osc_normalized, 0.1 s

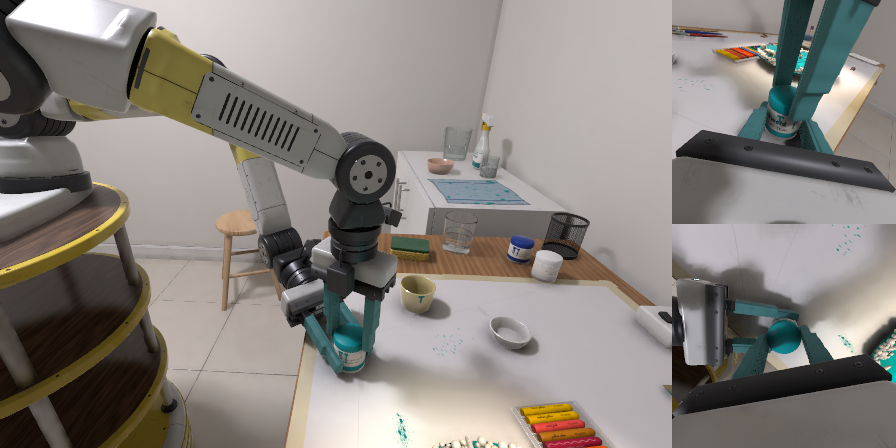R 770 -150 812, 0 0 -100, 88 -48 0, 51. L 773 -154 770, 57 -77 -29, -80 -60 0, 46. Camera 762 -544 1178, -4 91 -42, 100 5 2

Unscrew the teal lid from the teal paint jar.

[-0.003, 0.002, 0.000, -0.006, 0.002, 0.170, 0.26, 0.000, 0.000, 0.000, 0.000, 0.000, 0.000, 0.33]
